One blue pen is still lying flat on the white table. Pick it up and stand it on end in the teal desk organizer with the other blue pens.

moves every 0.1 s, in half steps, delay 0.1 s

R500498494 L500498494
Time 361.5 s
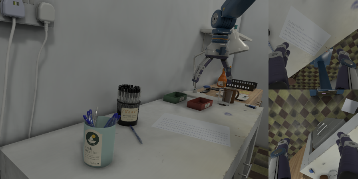C512 R697548462500600500401500489126t500425646i512574647m488574647e705441391 L585526449500600500599500511126t500575645i512426647m488426647e594429372

L501496497
hold
hold
hold
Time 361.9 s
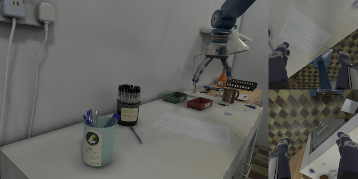C512 R697548462500600500401500489126t500425646i512574647m488574647e705442391 L585526449500600500599500511126t500575645i512426647m488426647e594430372

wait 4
L498498494t500499500i500501500m500501500
L495498493500504500500t500488500i500512500m500512500
L490498491500510500500i500512500m500512500
L485498488500518500500t500489500i500511500m500511500
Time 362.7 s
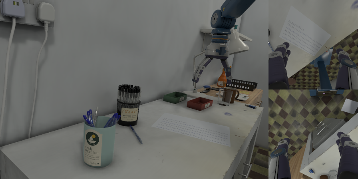C512 R697548462500600500401500489126t500425646i512574647m488574647e705442391 L585526449500600500599500510126t500572646i512429647m488429647e593430372

L481498488502524499500t500493499i500511499m500511499
L479500488500532500500t500494500i500511500m500511500
L478500486500538500500t500494500i500511500m500511500
L478502485501540502500t500494500i500512499m500512499
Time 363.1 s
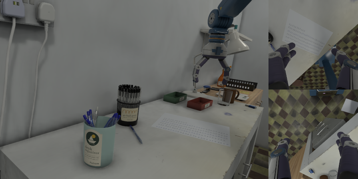C512 R697548462500600500401500489126t500425646i512574647m488574647e705442391 L581526448500600500600500494097t500559646i512445647m488445647e591429371

L476500485501540502500t500493500i500512495m500512495
L473502484500538500500t500492499i500512490m500512490
L471502485500538500500t500491500i500513486m500513486
L469502485500538500500t500491497i500511489m500511489
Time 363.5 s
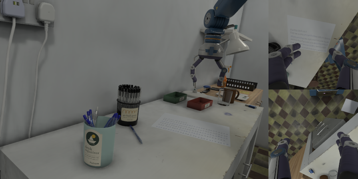C512 R697548462500600500401500489126t500425646i512574647m488574647e705442391 L576527446500600500594500466074t500552646i512460642m488460642e587428370

L467502484501538502500t500491493i500511493m500511493
L466504482499540503500t500491489i500510497m500510497
L464506481499540503500t500488487i500506499m500506499
L464506481500540500500t500489491i500505500m500505500
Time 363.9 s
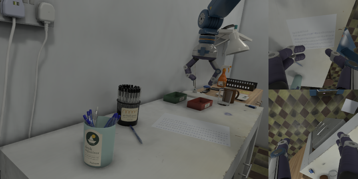C512 R697548462500600500401500489126t500425646i512574647m488574647e705442391 L570528444499600500581500442048t500539639i512474631m488474631e583428369

L462506482500538500500t500491495i500503500m500503500
L462506482501538502500t500494498
L459508481499538503500t500495499
L459508481501538502500t500496500
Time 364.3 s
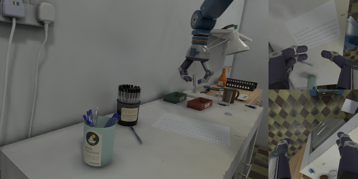C512 R697548462500600500401500489126t500425646i512574647m488574647e705442391 L562530441499600500562500421032t500528630i512479631m488479631e578429368

L458510479500538500500t500494499i500502499m500502499
L458508479501538502500t500497500i500501500m500501500
L457510479499538503500t500497499i500503499m500503499
L457510479499538503500t500501500i500500501m500500501
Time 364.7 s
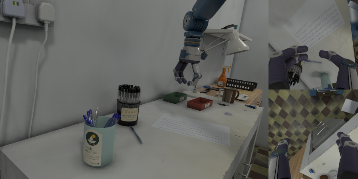C512 R697548462500600500401500489126t500425646i512574647m488574647e705442391 L554532438499600500538500407025t500522629i512480630m488480630e571430366

L457512479499538503500t500500501
L458514479501538502500t500500501
L456514477501538502500i500499500m500499500
L456514477499538503500
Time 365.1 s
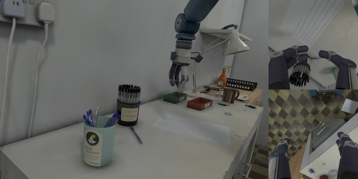C512 R697548462500600500401500489126t500425646i512574647m488574647e705442391 L545535436498600500510500401025t500522630i512480631m488480631e566432364

L456516477499540503500
L458516477500538500500
L458516477501538502500
L458518477501538502500
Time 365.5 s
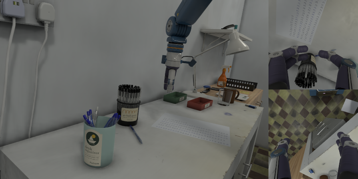C512 R697548462500600500401500489126t500425646i512574647m488574647e705442391 L537539433498600501483500402025t500522630i512480631m488480631e560435362

L460518478499538503500
L460520478499538503500
L460520478501538502500
L461520480501538502500
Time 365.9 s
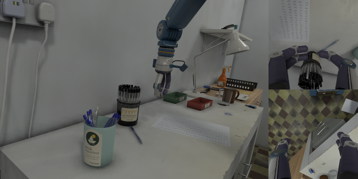C512 R697548462500600500401500489126t500425646i512574647m488574647e705442391 L529543430498600501456500410025t500522630i512479631m488479631e555439361

L462522477499538503500
L465522479499538503500
L467524478501538502500
L467524480501538502500
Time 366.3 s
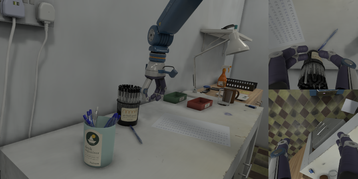C512 R697548462500600500401500489126t500425646i512574647m488574647e705442391 L521549427498600502433500426025t500522630i512479631m488479631e551444360

L469526479501538502500
L469528479501538502500
L471532478500538500500
L470536481501534502500
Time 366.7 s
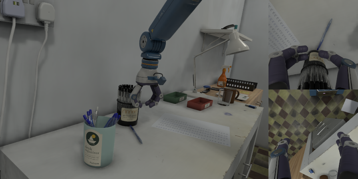C512 R697548462500600500401500489126t500425646i512574647m488574647e705442391 L515555425499600503415500448025t500522630i512479631m488479631e548449360

L472542480501530502500
L474546480499520503500
L478546480
L488534485501502502500
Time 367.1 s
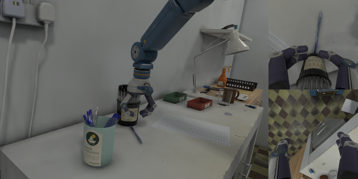C512 R697548462500600500401500489126t500425646i512574647m488574647e705442391 L509564423499600503406500467025t500522630i512479631m488479631e547458361

L495518487
L497506486
hold
hold
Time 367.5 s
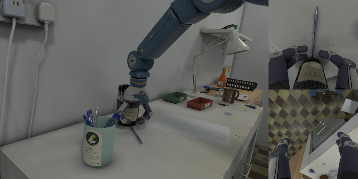C512 R697548462500600500401500489126t500425646i512574647m488574647e705442391 L508570422499600503405500468025t500522630i512479631m488479631e547463362

hold
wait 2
L500492487
hold
L500492487
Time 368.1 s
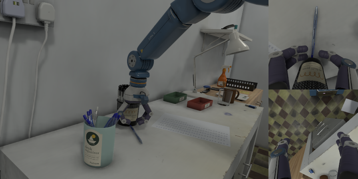C512 R697548462500600500401500489126t500425646i512574647m488574647e705442391 L507570422499600504405500468025t500522630i512479631m488479631e547463362

hold
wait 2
L500498489
L501502491501500502500
L500506494
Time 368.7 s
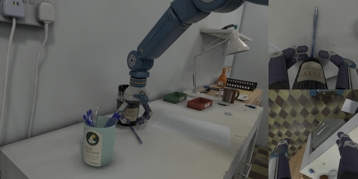C512 R697548462500600500401500489126t500425646i512574647m488574647e705442391 L507570422499600504405500468025t500522630i512479631m488479631e547463362

L500506494503502501500
L500506494503502501500
L499504492503500503500
L499504492503500503500
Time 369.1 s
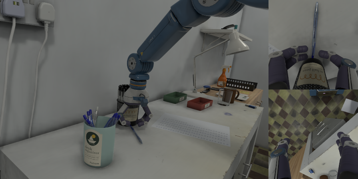C512 R697548462500600500401500489126t500425646i512574647m488574647e705442391 L507572424499600505405500470025t500522630i512479631m488479631e548465363

L499504490
L500506489
L500506489
L500504489
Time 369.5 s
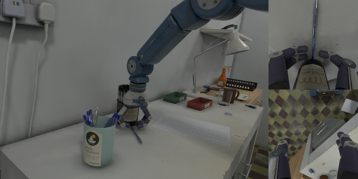C512 R697548462500600500401500489126t500425646i512574647m488574647e705442391 L507575424498600507405500470025t500522630i512479631m488479631e548467363

L502502487
L502500487
L502500487
L500500489
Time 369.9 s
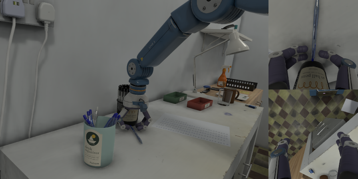C512 R697548462500600500401500489126t500425646i512574647m488574647e705442391 L507576424498600507404500470025t500522630i512479631m488479631e548469364

L500502489
L500502489
L502502487
L502492487
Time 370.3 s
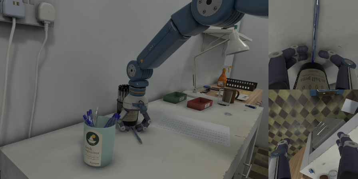C512 R697548462500600500401500489126t500425646i512574647m488574647e705442391 L507578424498600507405500470025t500522630i512480630m488479631e549470364

hold
hold
hold
hold
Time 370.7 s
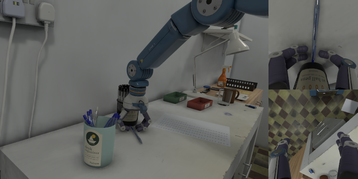C512 R696548462500600500401500489126t500425646i512574647m488574647e705442391 L507578424498600507405500470025t500522630i512479630m488479631e549470364

hold
L500494487t500495500i500505500m500505500
hold
Lt500495500i500505500m500505500
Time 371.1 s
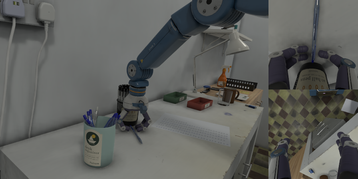C512 R697548462500600500401500489126t500425646i512574647m488574647e705442391 L507578424498600507405500470021t500519630i512481631m488481631e549470364

Lt500497500i500505500m500505500
Lt500497500i500505500m500505500
Lt500497500i500505500m500505500
Lt500496500i500505500m500505500
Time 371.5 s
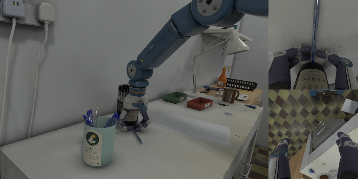C512 R697548462500600500401500489126t500425646i512574647m488574647e705442391 L507578424498600507405500470011t500515630i512487631m488487631e549470364

Lt500496500i500505500m500505500
Lt500501500i500505500m500505500
Lt500500499i500501499m500501499
Lt500497497i500502498m500502498
